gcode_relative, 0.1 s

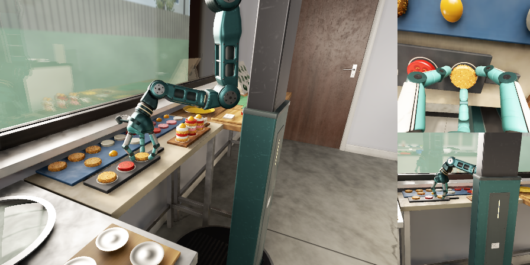R 265 221 28, 0 0 -100, -35 -94 0, 54, tips 0 -36 152, 30 17 152, -29 17 152. Base. Camera -292 851 426, 43 -83 -35, -88 -47 4

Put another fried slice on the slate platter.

G91 G1 X0.7 Y-1.6 Z8.2 A0.0 B0.0 C0.5 S61.5
M100 (thumb) 0.0 -1.7 0.0
M100 (index) 2.7 1.4 0.0
M100 (middle) -2.6 2.3 -0.2
